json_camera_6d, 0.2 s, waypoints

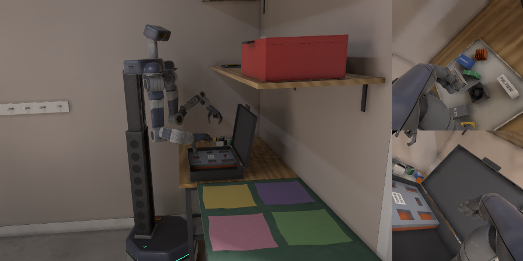R 32 96 1724, 38 71 60, 53 -69 49, 96, tips 15 -12 123, 21 106 124, 4 106 125, -13 107 122, -28 104 102. L 143 -65 2394, 0 97 25, -100 -2 8, 60, tips 15 -9 125, 23 -84 126, 6 -84 125, -10 -40 66, -22 -39 60. Base. Camera 721, -4 -97 -25
{"right": {"position": [0.032, 0.096, 1.724], "rotation": [-0.757, -0.132, 0.639, 0.532, -0.694, 0.486], "gripper": 0.096, "thumb": [0.015, -0.012, 0.123], "index": [0.021, 0.106, 0.124], "middle": [0.004, 0.106, 0.125], "ring": [-0.013, 0.107, 0.122], "little": [-0.028, 0.104, 0.102]}, "left": {"position": [0.143, -0.065, 2.394], "rotation": [-0.084, 0.251, -0.964, -0.996, -0.024, 0.080], "gripper": 0.060, "thumb": [0.015, -0.009, 0.125], "index": [0.023, -0.084, 0.126], "middle": [0.006, -0.084, 0.125], "ring": [-0.010, -0.040, 0.066], "little": [-0.022, -0.039, 0.060]}, "base": [0.000, 0.000, 0.000]}

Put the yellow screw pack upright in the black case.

{"right": {"position": [0.032, 0.096, 1.724], "rotation": [-0.757, -0.133, 0.639, 0.532, -0.693, 0.486], "gripper": 0.096, "thumb": [0.015, -0.012, 0.123], "index": [0.021, 0.106, 0.124], "middle": [0.004, 0.106, 0.125], "ring": [-0.013, 0.107, 0.122], "little": [-0.028, 0.104, 0.102]}, "left": {"position": [0.146, -0.060, 2.425], "rotation": [-0.019, 0.249, -0.968, -1.000, 0.005, 0.021], "gripper": 0.060, "thumb": [0.015, -0.009, 0.125], "index": [0.024, -0.084, 0.126], "middle": [0.006, -0.084, 0.125], "ring": [-0.010, -0.040, 0.066], "little": [-0.021, -0.039, 0.060]}, "base": [0.000, 0.000, 0.000]}
